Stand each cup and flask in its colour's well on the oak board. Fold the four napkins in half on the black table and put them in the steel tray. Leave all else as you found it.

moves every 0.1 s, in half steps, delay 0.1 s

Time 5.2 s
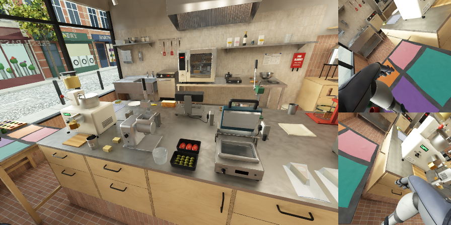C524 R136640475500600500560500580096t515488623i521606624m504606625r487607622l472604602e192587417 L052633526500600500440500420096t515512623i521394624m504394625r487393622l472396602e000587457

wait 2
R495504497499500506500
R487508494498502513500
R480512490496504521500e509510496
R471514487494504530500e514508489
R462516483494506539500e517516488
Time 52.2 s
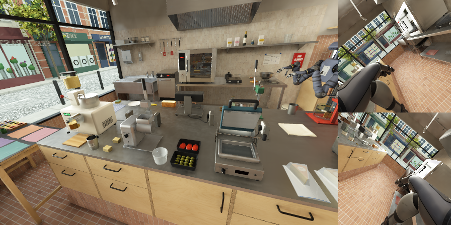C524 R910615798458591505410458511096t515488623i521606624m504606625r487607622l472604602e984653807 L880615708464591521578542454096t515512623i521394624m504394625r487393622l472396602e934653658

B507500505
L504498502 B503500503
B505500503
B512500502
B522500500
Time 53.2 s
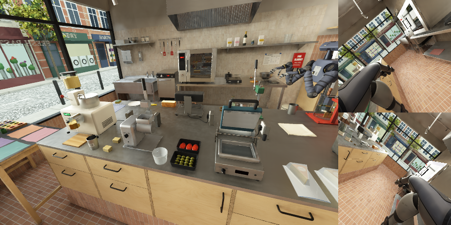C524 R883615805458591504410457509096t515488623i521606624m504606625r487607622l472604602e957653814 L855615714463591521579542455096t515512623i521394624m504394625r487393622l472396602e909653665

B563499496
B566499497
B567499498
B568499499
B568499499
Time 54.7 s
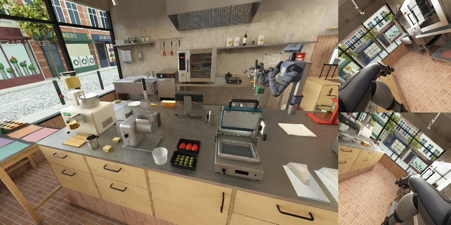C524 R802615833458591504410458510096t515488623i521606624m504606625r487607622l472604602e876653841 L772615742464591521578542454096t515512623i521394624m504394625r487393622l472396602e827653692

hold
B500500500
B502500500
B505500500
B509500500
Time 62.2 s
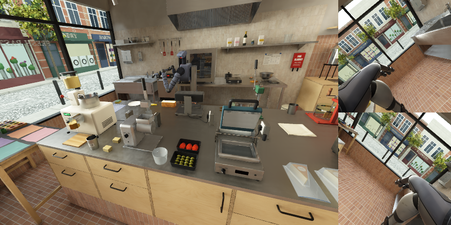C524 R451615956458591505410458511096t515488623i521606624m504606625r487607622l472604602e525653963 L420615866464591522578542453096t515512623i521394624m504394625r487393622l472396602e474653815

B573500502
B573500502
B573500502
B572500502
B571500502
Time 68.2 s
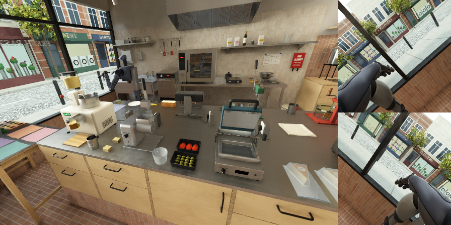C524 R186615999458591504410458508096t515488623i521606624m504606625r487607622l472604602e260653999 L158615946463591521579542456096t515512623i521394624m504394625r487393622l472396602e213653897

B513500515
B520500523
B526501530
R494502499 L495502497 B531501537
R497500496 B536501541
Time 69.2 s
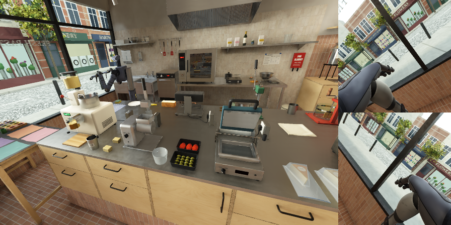C524 R128615999459591491411458481096t515488623i521606624m504606625r487607622l472604602e195653999 L129615911459591508589542482096t515512623i521394624m504394625r487393622l472396602e197653881

B561504570
R500500496 L502500496 B565505573
B567505575
B569505577
B570505579
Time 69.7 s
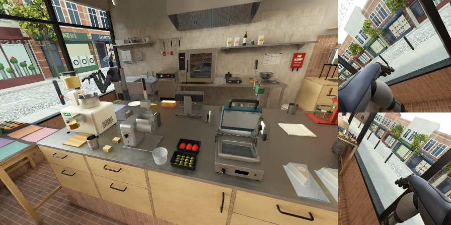C524 R085615962463591479421458456096t515488623i521606624m504606625r487607622l472604602e140653999 L113615871458591496590542508096t515512623i521394624m504394625r487393622l472396602e186653862

B571506581
B572506581
B572506580
B571506580
B570506579
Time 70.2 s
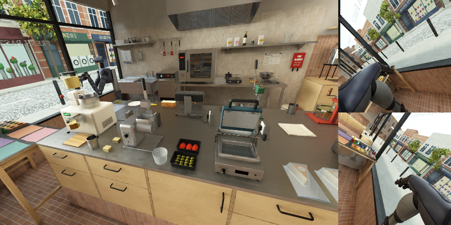C524 R053615901472591469438458433096t515488623i521606624m504606625r487607622l472604602e090653966 L109615824462591483583542536096t515512623i521394624m504394625r487393622l472396602e182653838

B569505576
B567505574
L503500499 B565505573
B562505570
B558504565
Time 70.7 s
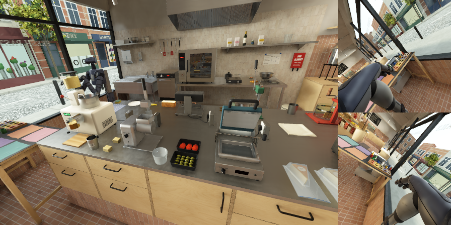C524 R042615839482591462460458418096t515488623i521606624m504606625r487607622l472604602e059653912 L118615781468591473569542559096t515512623i521394624m504394625r487393622l472396602e184653816

B554504560
L503498504 B550504556
B546503551
R501498503 B541503544
B536502538
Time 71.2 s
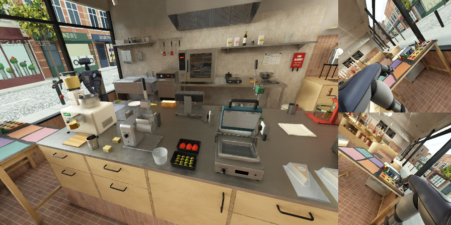C524 R047615792491591459479458412096t515488623i521606624m504606625r487607622l472604602e048653867 L133615752475591467555542572096t515512623i521394624m504394625r487393622l472396602e190653801

L501498503 B531502531
B526501525
L498498504 B520501518
R499498506 B514501512
B508501507
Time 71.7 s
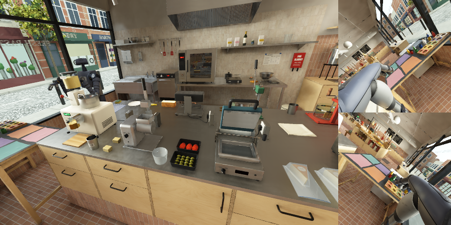C524 R052615771495591458488458410096t515488623i521606624m504606625r487607622l472604602e045653845 L142615739478591464547542577096t515512623i521394624m504394625r487393622l472396602e193653793

B503501503
B507501501
B517501502
B529501498
B539500493
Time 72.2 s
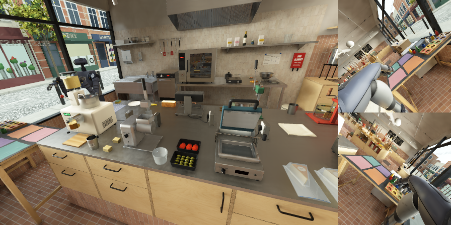C524 R052614764495590457490457410096t515488623i521606624m504606625r487607622l472604602e043653836 L142614734479590463546543578096t515512623i521394624m504394625r487393622l472396602e192653787

B547500491
B554500492
B560499492
R501500498 B564499492
B565499494
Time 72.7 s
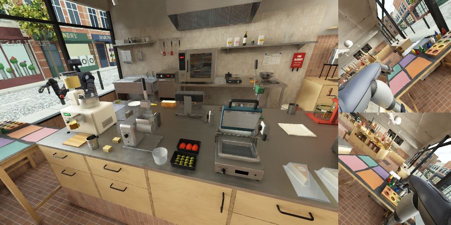C524 R041615734495590458489457410096t515488623i521606624m504606625r487607622l472604602e033653807 L131615704478591464546542578096t515512623i521394624m504394625r487393622l472396602e182653757

B564498494
B562498495
B558498498
B551498499
B543498500
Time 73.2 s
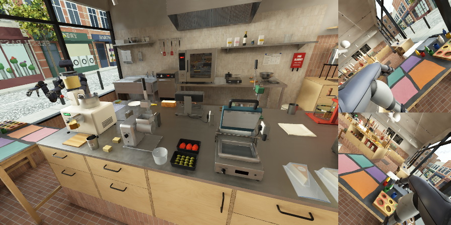C524 R029615703495591458488458410096t515488623i521606624m504606625r487607622l472604602e022653778 L119615672478591464547542577096t515512623i521394624m504394625r487393622l472396602e170653726

B534499502
B524499503
B512499502
hold
hold
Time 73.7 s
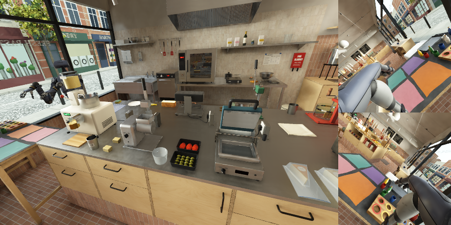C524 R025615692495591458488458410096t515488623i521606624m504606625r487607622l472604602e019653767 L115615661478591464547542578096t515512623i521394624m504394625r487393622l472396602e167653715

hold
hold
hold
hold
hold
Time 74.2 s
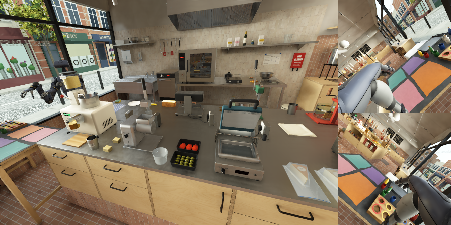C524 R026615693495591458488458410096t515488623i521606624m504606625r487607622l472604602e019653767 L116615662478591464547542578096t515512623i521394624m504394625r487393622l472396602e167653715

hold
B503500500
B511500500
B522500500
B534500502
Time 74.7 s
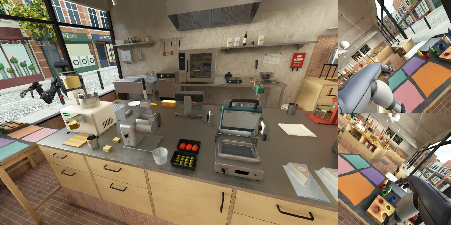C524 R024614690494590458488457410096t515488623i521606624m504606625r487607622l472604602e017653763 L114614658478590464547543577096t515512623i521394624m504394625r487393622l472396602e165653710

B544500504
B552500503
B558501502
B562501502
B563500500
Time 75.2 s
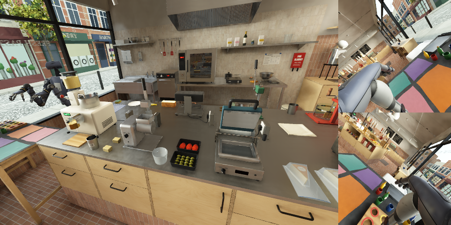C524 R015615661495591458488458410096t515488623i521606624m504606625r487607622l472604602e007653735 L105615630478591464547542578096t515512623i521394624m504394625r487393622l472396602e156653683

B563500499
B561500500
B556501500
B548500500
B539500499
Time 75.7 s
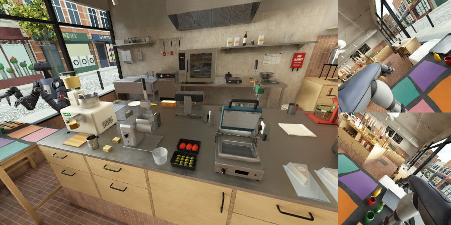C524 R004615630495591458488458410096t515488623i521606624m504606625r487607622l472604602e000653705 L094615599478591464547542578096t515512623i521394624m504394625r487393622l472396602e145653653

B529500499
B518500500
hold
hold
hold
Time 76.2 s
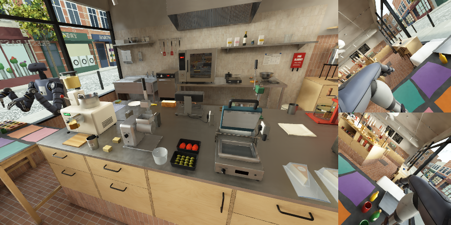C524 R001615622495591458488458410096t515488623i521606624m504606625r487607622l472604602e000653696 L091615591478591464547542578096t515512623i521394624m504394625r487393622l472396602e142653645

hold
hold
hold
hold
hold
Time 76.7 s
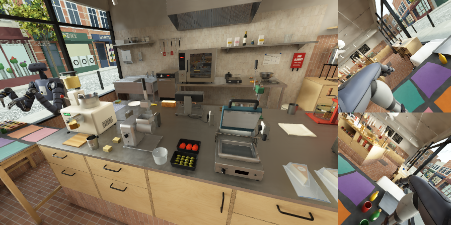C524 R001615623495591458488458410096t515488623i521606624m504606625r487607622l472604602e000653697 L091615591478591464547542578096t515512623i521394624m504394625r487393622l472396602e142653645

R494508499503500499500t500501500i500499500m500499500r500499500l500499500
R485520495505502498500t500503501i500497501m500496500r500497500l500498501
R473536491510502498500t500514503i500492502m500494500r500497500
R463548488513502497500t500505501i500495501m500497500r500497500l500499501
R454558486514504498500t500504501r500496500l500497502
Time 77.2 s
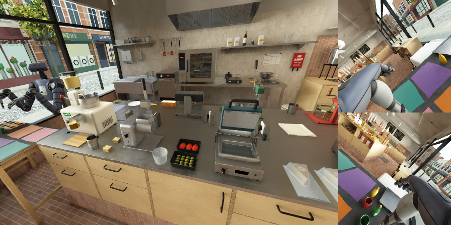C524 R000623621496593465486464408088t515497625i521599626m504601625r488603622l472603603e000654700 L091615591478591464547542577096t515512623i521394624m504394625r487393622l472396602e142653645

R450564484517504497500t500510501i500494501m500497500r500493500l500495503
R448570483518504496500t500501499i500497499m500495500r500495500l500497501
R447570480517504497500t500499499i500497499m500495500r500495500l501496502
R446570482519506498500t500498499i500499499m500495500r500496500l500498501
R448570483519506498500t500505500i500497500m500498500r500494500l500497502
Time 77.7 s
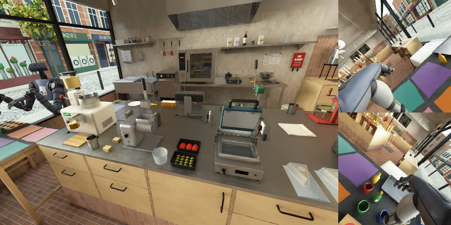C524 R000642617497598482482482403081t515499625i521594625m504596625r488595622l472597606e000655705 L091615592478591464547542577096t515512623i521394624m504394625r487393622l472396602e142653645

R449568481517504497500t501521500i500490501m500494500r500495500l500495502
R448566483517504497500t500503499i500494500r500495500l500497501
R454560486515504496500t500500499m500495500l500497501
R464550486513502497500t499500500i500499500m500498500r500497500l500496501
R476534490509502500500t500510500i500496500m500498500
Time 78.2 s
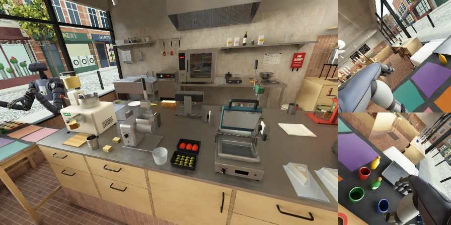C524 R000659613500600498478498402065t515508624i521587625m504589625r488588622l472591608e000652704 L091615592478591464547542577096t515512623i521394624m504394625r487393622l472396602e142653645

R484520496504502500500t500502500i500499500m500499500
R492508498t500496500i500501500m500497500
Rm500498500
R500500500t500496500
hold
R500502500
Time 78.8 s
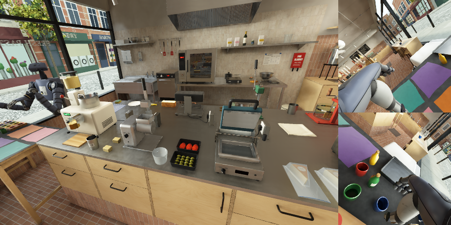C524 R000662612500600500477500403063t515508625i521586626m504587625r488587622l472589609e000652703 L091615592478591464547542577096t515512623i521394624m504394625r487393622l472396602e142653645

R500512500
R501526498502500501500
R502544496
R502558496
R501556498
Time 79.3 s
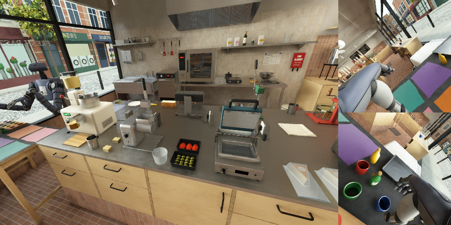C524 R000670611500600500477500403064t515507625i521586626m504587625r488587622l472589609e000654705 L091615592478591464547542577096t515512623i521394624m504394625r487393622l472396602e142653645

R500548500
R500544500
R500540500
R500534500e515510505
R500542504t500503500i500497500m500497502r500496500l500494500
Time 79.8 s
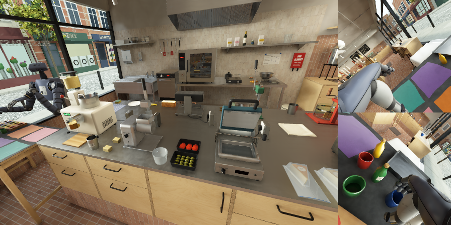C524 R000680611499600498477498403063t515507625i521586626m504585623r488587622l472589609e000656708 L091615592478591464547542577096t515512623i521394624m504394625r487393622l472396602e142653645

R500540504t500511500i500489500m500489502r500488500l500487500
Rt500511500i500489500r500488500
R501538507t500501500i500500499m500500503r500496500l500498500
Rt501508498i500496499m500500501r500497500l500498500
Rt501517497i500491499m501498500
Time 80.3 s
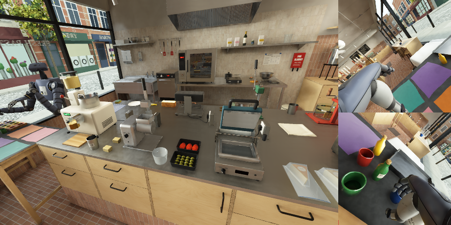C524 R000684611498600498477498403046t515516625i521578625m503576625r488576622l473578609e000657709 L091615592478591464547542577096t515512623i521394624m504394625r487393622l472396602e142653645

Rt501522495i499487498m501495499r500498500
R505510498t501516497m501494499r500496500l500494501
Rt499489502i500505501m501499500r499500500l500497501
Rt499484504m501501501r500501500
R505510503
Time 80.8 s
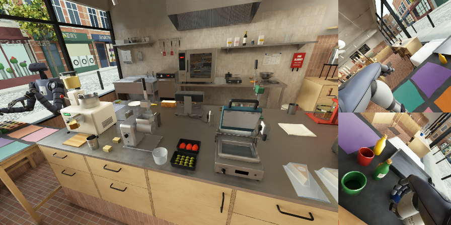C524 R000684611498600499477498403027t516529623i521570624m503573625r487573622l472577609e000657708 L091615592478591464547542577096t515512623i521394624m504394625r487393622l472396602e142653645

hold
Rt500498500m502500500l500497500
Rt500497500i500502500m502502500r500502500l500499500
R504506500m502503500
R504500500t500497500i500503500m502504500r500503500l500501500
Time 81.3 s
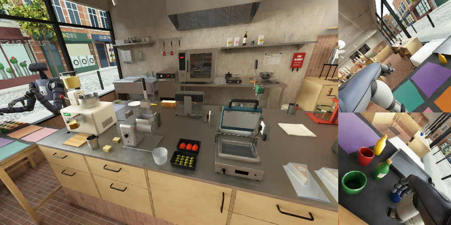C524 R000684611498600499477499403041t515519624i521575625m504574625r488576622l473578609e000657708 L091615592478591464547542577096t515512623i521394624m504394625r487393622l472396602e142653645

R504496500i500503500m502504500
R503490499t500498500i500503500m501504500l499501500
R501484498
R500480500r500501500l499501500
R500480500l500501500
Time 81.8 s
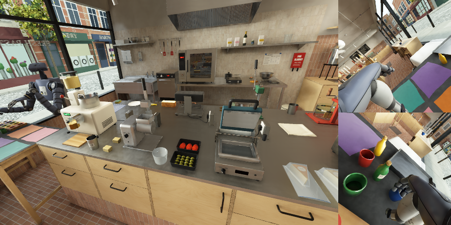C524 R000681611500600500477500403047t515517624i521578625m505580625r488578622l472579609e000656707 L091615592478591464547542577096t515512623i521394624m504394625r487393622l472396602e142653645

R500480500t500498500i500502500m500501500r500502500l500502500
R500480500l500502500
R498478499t500497500i499504501m500502500r500502500l500503500
R498478499r500502500
R500482500
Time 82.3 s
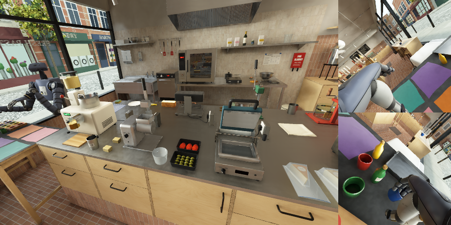C524 R000675611500600500477500403053t515514624i521581626m505582626r488580622l473583609e000655706 L091615592478591464547542577096t515512623i521394624m504394625r487393622l472396602e142653645

R500488500m500499499
Ri500500499
Rm500498499
Rm500498500
hold
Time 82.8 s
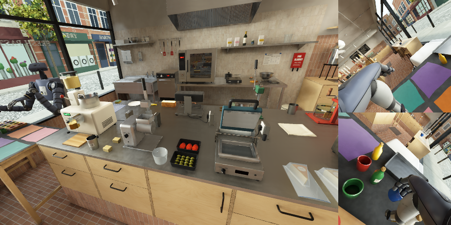C524 R000674611500600500477500403053t515513624i521581625m504581625r488581622l473583609e000655706 L091615592478591464547542577096t515512623i521394624m504394625r487393622l472396602e142653645

Rm500498500
hold
hold
Ri499500500
R502504501
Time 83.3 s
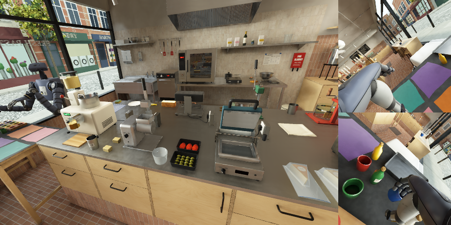C524 R000674611500600500477500403052t515513624i521581625m504580625r488581622l473583609e000655706 L091615592478591464547542577096t515512623i521394624m504394625r487393622l472396602e142653645

R502512501i500499500
R500520500m500499500
R500524500
R500524500
R502520501
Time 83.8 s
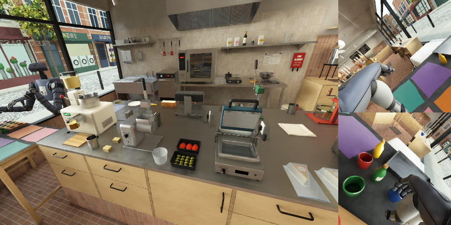C524 R000679611500600500477500403052t515513624i521580625m504580625r488581622l473583609e000656707 L091615592478591464547542577096t515512623i521394624m504394625r487393622l472396602e142653645

R504516500
R506510501
R506508501i500501501
R504506500m500501500
R504506500
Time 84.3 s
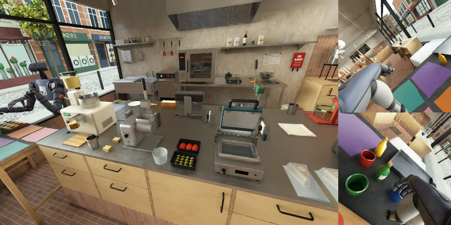C524 R000682611500600500478500403052t515513624i521580626m504580625r488581622l473583609e000657708 L091615592478591464547542577096t515512623i521394624m504394625r487393622l472396602e142653645

R505506498
R505506498
hold
R502502501i499500499
hold
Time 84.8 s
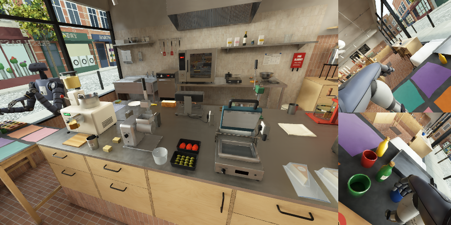C524 R000683611500600500477500403052t515513624i521580626m504580625r488581622l473583609e000657708 L091615592478591464547542577096t515512623i521394624m504394625r487393622l472396602e142653645

R502500501
R503498499
R503496499
R501494498l500499500
R501492498
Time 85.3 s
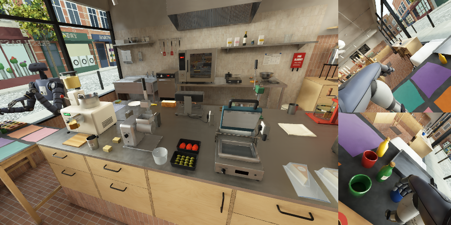C524 R000683611500600500477500403052t515513624i521580625m504580625r488581622l472583609e000657708 L091615592478591464547542577096t515512623i521394624m504394625r487393622l472396602e142653645

R500492500m501500500
R502494501
R502494501i501500500
R502494501
R501492498
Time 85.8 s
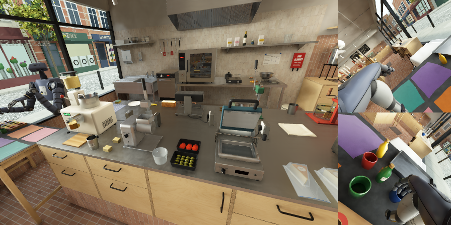C524 R000681611500600500477500403052t515513624i521580625m505580625r488581622l472582609e000657708 L091615592478591464547542577096t515512623i521394624m504394625r487393622l472396602e142653645

R501494498m499500500
R502494501
R502494501
R500494500
R501494498
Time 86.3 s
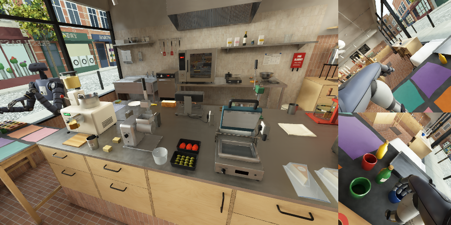C524 R000679611500600500477500403052t515513624i521580625m504580625r488581622l472582609e000657707 L091615592478591464547542577096t515512623i521394624m504394625r487393622l472396602e142653645

R503494499
R502496501
hold
hold
R500492500t500498500i500502500m500502500r500502500l500502500
R500484500t500496500i500504500m500504500r500504500l500505500
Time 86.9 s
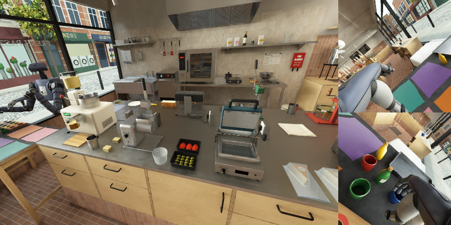C524 R000678611500600500477500403052t515513624i521580625m504580625r488581622l472582609e000657707 L091615592478591464547542577096t515512623i521394624m504394625r487393622l472396602e142653645

R497482496t500494500i500506500m500506500r500506500
R492486494t500496500i500503500m500503500r500503500l500503500
R489492490t500495500i500505500m500505500r500505500l501502500
R489496490i500503500r500503500l500503500
R489500490t500495500i500505500m500505500r500505500l500505499
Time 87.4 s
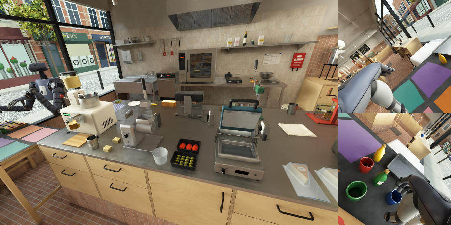C524 R000675609500600500477500403066t515506624i522588625m504587625r488588622l473589609e000655704 L091615592478591464547542577096t515512623i521394624m504394625r487393622l472396602e142653645

R488500489
R488500489t500496500i499504500m501504500r500504500l500504499
R489500490t500497500i499503500r500503500
R489500490t500496500i500504500m500504500r500504500l500504498
R488498487t500496500i500503500m500504500r500503500
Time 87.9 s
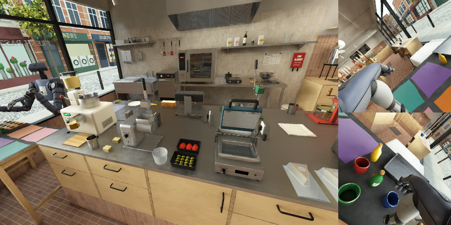C524 R000675606500600500477500403077t515501624i521593625m504593625r487594622l472595607e000653701 L091615592478591464547542577096t515512623i521394624m504394625r487393622l472396602e142653645

R488498489t501496500i500504500m500504500r500504500l500503499
R491500491i500502500l500501500
R496500496t500499500i500501500l500501500
hold
R500500500
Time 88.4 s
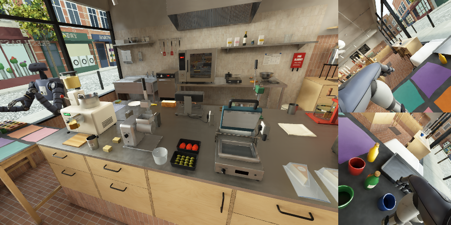C524 R000675604500600500477500403086t515496624i521597625m504597625r487598622l472598606e000652699 L091615592478591464547542577096t515512623i521394624m504394625r487393622l472396602e142653645

hold
hold
R500508500
R498518499
R498526499
R500526500
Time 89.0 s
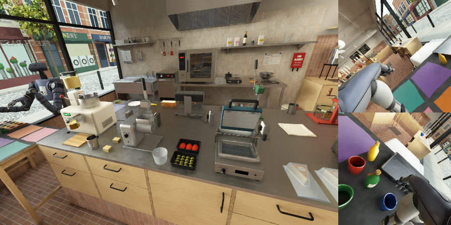C524 R000678604500600500477500403086t515496624i521597625m504597625r487598622l472597606e000652700 L091615592478591464547542577096t515512623i521394624m504394625r487393622l472396602e142653645

R500526500498500499500
R498526499
R498524499
R500520500
R500512500
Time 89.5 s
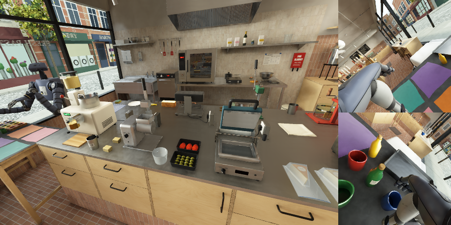C524 R000685603500600500477500403086t515496624i521597625m504597625r487598622l472597606e000653701 L091615592478591464547542577096t515512623i521394624m504394625r487393622l472396602e142653645

hold
hold
Rt500504500i500495500m500495500r500496500l500496502
Rt500512500i500487500m500488500r500489500l500489503
Rt500512500i500488500m500488500r500489500l500489503
Rt500511500i500495500m500490500r500489500l500495501
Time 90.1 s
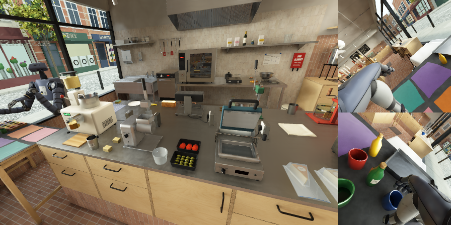C524 R000685603500600500477500403065t515506624i521586625m504587625r487589622l473585610e000654701 L091615592478591464547542577096t515512623i521394624m504394625r487393622l472396602e142653645

Rt500504500i500495500r500495500l499500499
Rt500503500r500496500l499503498
Rt500504500l499501498
Rt500502500l499505498
Rt500506500i500496500m500497500l500501498
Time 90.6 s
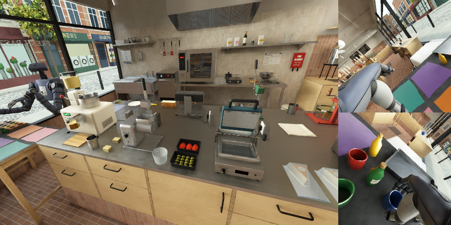C524 R000685603500600500477500403054t515513624i521581625m504582625r487582622l473584610e000653701 L091615592478591464547542577096t515512623i521394624m504394625r487393622l472396602e142653645

Rt500499500i501500500m500499500
Ri500501500
hold
hold
Rt500501500r500497500l500497500
Rt500505500i500497500m500499500
